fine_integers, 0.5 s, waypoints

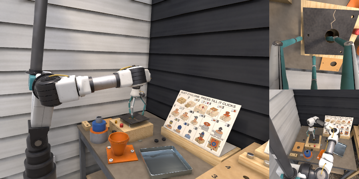R 647 -4 126, 0 0 -100, -92 40 0, 100, tips 0 -56 200, 48 28 199, -49 28 200. Base. Camera -25 -962 579, 55 81 -22, 83 -56 4
64694,-370,12564,-17249,26232,-70,9959,0,-5641,19991,4818,2798,19935,-4896,2811,19984,0,0,0

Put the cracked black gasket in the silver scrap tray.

64647,-417,12611,-17139,26319,85,7253,0,-4228,19893,3512,2017,19935,-3650,2072,19884,5,1,3
